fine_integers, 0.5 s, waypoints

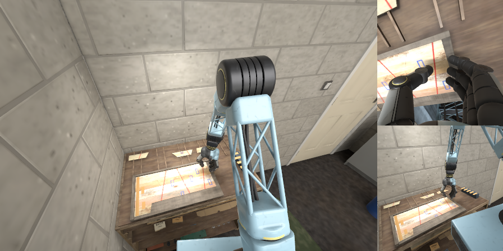R 612 43 84, 0 7 -100, -15 -99 -7, 32, tips 0 -29 176, 30 27 178, 0 27 178, -30 26 178. Base. Camera 27 199 885, 79 -4 -61, -5 -100 0
61180,4311,8386,-30619,2346,60,3245,0,-2907,17603,3034,2697,17820,0,2668,17799,-3034,2647,17799,0,0,0

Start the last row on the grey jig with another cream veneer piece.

71817,3433,8322,-28416,-12548,219,3308,0,-2871,17593,3034,2635,17812,0,2646,17792,-3034,2604,17790,0,1,-9
